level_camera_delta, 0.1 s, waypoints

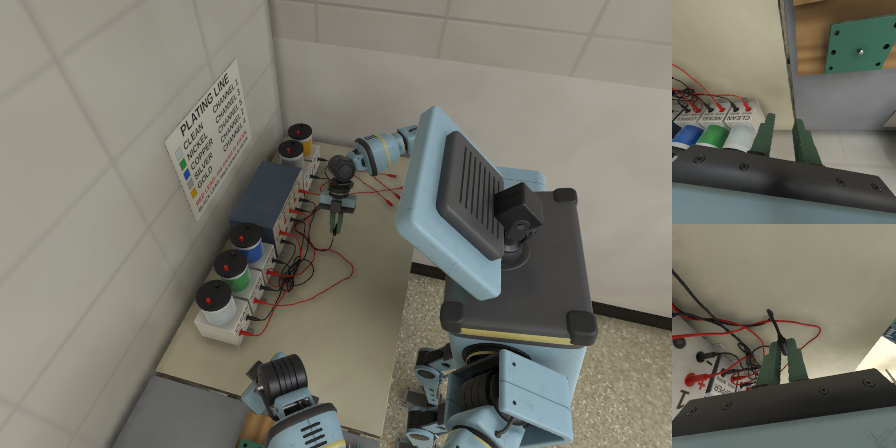R 6 1011 824, -8 90 -42, 98 -1 -21, 11. L -160 888 287, -35 90 25, -58 0 -82, 26. Base. Camera 1109, 1 77 64, 100 -1 0

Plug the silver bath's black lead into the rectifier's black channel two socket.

R474499507501555500490 L500500500500499500500 B500500500
